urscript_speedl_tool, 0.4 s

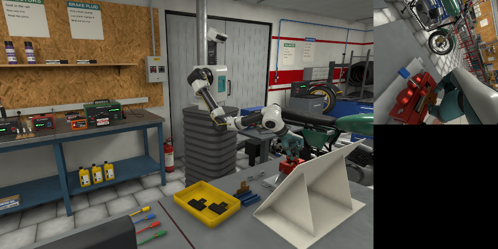R 500 413 920, 20 92 -34, 86 0 51, 12, tips 15 29 124, 15 66 125, 7 45 63, -10 43 56, -22 42 51. Base. Camera 533, -1 25 97, 100 3 0

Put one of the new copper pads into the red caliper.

speedl(in_tool([-0.024, -0.015, -0.059, 0.08, 0.02, 0.17]), a=5)
rq_move(192)
set_thumb([0.000, -0.026, 0.001])
set_index([-0.001, 0.024, 0.001])
set_middle([0.000, -0.003, 0.018])
set_ring([0.001, 0.001, 0.011])
set_little([0.002, -0.005, 0.012])
set_base([0.000, 0.000, 0.000])
